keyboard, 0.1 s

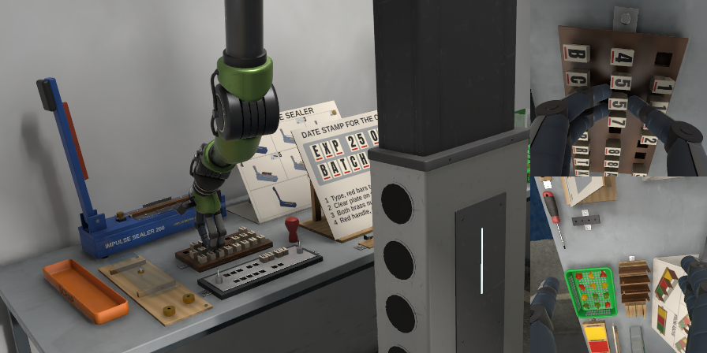R 461 243 1893, 0 100 0, -57 0 82, 126, tips 0 -75 146, 12 74 147, -12 74 147. L -186 577 1441, 0 100 0, -57 0 82, 16, tips 0 17 146, 12 -16 147, -12 -16 147. Base. Camera 605, -2 28 96, 100 9 0

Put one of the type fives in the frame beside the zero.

L> x15 index 0 1 -1
